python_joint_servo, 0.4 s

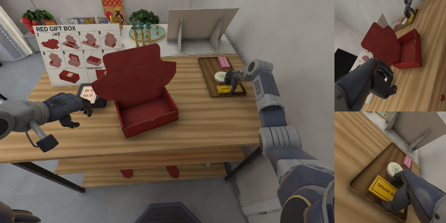R joints 29 59 -28 39 35 -58 -18, 699 -367 20, 0 0 -100, 100 7 0, 50, tips 15 13 124, 21 78 125, 3 78 125, -13 77 121, -27 74 109. L joints 89 62 -72 128 70 -74 -9, 411 265 183, 24 9 -97, -81 57 -15, 32, tips 15 -23 124, 21 -70 125, 4 -71 125, -13 -71 122, -28 -73 110. Torso joints 540. Base. Head -3 52. Camera 108 -3 594, 61 -3 -79, -5 -100 0
right.servo_j([0.506, 1.026, -0.497, 0.679, 0.610, -1.019, -0.321])
right.gripper.move(0.050)
right.move_thumb(0.015, 0.013, 0.124)
right.move_index(0.021, 0.078, 0.125)
right.move_middle(0.003, 0.078, 0.125)
right.move_ring(-0.013, 0.077, 0.121)
right.move_little(-0.027, 0.074, 0.109)
left.servo_j([1.550, 1.078, -1.250, 2.238, 1.213, -1.293, -0.152])
left.gripper.move(0.032)
left.move_thumb(0.015, -0.023, 0.124)
left.move_index(0.021, -0.070, 0.125)
left.move_middle(0.004, -0.071, 0.125)
left.move_ring(-0.013, -0.071, 0.122)
left.move_little(-0.028, -0.073, 0.110)
torso.move(0.540)
base.move(0.000, 0.000, 0.000)
head.move(-0.048, 0.907)

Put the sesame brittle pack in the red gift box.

right.servo_j([0.546, 1.040, -0.538, 0.822, 0.616, -1.140, -0.247])
right.gripper.move(0.035)
right.move_thumb(0.016, 0.036, 0.120)
right.move_index(0.020, 0.065, 0.123)
right.move_middle(0.005, 0.071, 0.124)
right.move_ring(-0.013, 0.073, 0.121)
left.servo_j([1.552, 1.078, -1.248, 2.240, 1.216, -1.294, -0.152])
left.move_thumb(0.015, -0.024, 0.124)
left.move_middle(0.004, -0.070, 0.125)
left.move_little(-0.028, -0.072, 0.110)
